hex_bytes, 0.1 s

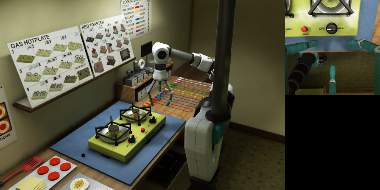R 90 696 1317, 0 100 0, 89 0 46, 79, tips 0 -46 199, 39 23 200, -40 23 199. Base. Camera 914, 0 44 90, 100 1 0

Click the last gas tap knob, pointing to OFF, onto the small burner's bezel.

done
